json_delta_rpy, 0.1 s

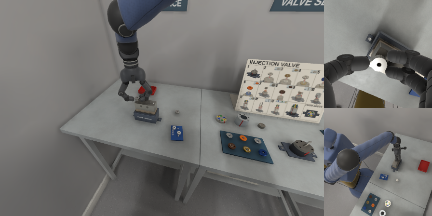R 622 159 120, 0 0 -100, 25 -97 0, 26, tips 0 -25 158, 15 23 160, -15 24 160. Base. Head 3 40. Camera 140 3 479, 76 4 -65, 5 -100 0

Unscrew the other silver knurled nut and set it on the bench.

{"arm": {"position": {"x": 0.5, "y": -0.7, "z": -0.2}, "rotation": {"roll": 0.0, "pitch": 0.0, "yaw": -11.1}}}
